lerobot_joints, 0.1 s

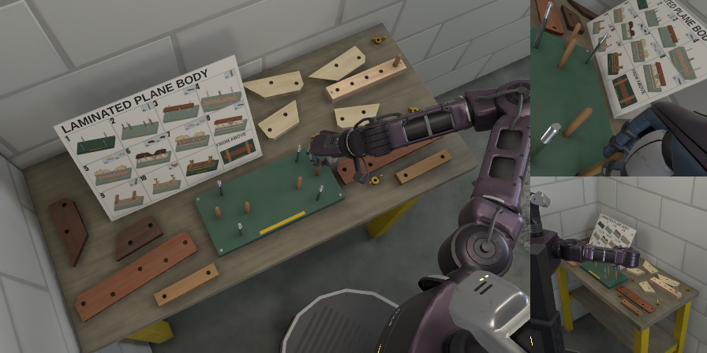R joints 86 91 -111 128 46 -40 46, 387 -310 105, 0 0 -100, 98 17 0, 2, tips 13 32 105, 20 45 106, 5 47 105, -8 36 48, -18 34 45. Torso joints 721. Base. Camera 297 146 1177, 16 -31 -94, -87 -49 1
{"j1.pos": 85.6, "j2.pos": 91.0, "j3.pos": -111.3, "j4.pos": 127.9, "j5.pos": 45.9, "j6.pos": -40.3, "j7.pos": 46.4, "grip.pos": 3, "thumb_x.pos": 12.9, "thumb_y.pos": 31.5, "thumb_z.pos": 104.6, "index_x.pos": 20.2, "index_y.pos": 45.3, "index_z.pos": 105.7, "middle_x.pos": 5.4, "middle_y.pos": 47.1, "middle_z.pos": 105.2, "ring_x.pos": -8.3, "ring_y.pos": 35.8, "ring_z.pos": 48.4, "little_x.pos": -18.5, "little_y.pos": 34.0, "little_z.pos": 44.6, "t1.pos": 721.4, "forward.pos": 0.0, "left.pos": 0.0, "turn_left.pos": 0.0}

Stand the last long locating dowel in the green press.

{"j1.pos": 85.3, "j2.pos": 91.4, "j3.pos": -111.5, "j4.pos": 128.2, "j5.pos": 44.9, "j6.pos": -39.6, "j7.pos": 46.9, "grip.pos": 0, "thumb_x.pos": 13.7, "thumb_y.pos": 39.3, "thumb_z.pos": 102.3, "index_x.pos": 19.5, "index_y.pos": 42.3, "index_z.pos": 104.1, "middle_x.pos": 5.2, "middle_y.pos": 43.3, "middle_z.pos": 103.5, "ring_x.pos": -8.3, "ring_y.pos": 35.4, "ring_z.pos": 48.7, "little_x.pos": -18.3, "little_y.pos": 34.0, "little_z.pos": 44.6, "t1.pos": 721.4, "forward.pos": 0.0, "left.pos": 0.0, "turn_left.pos": 0.0}
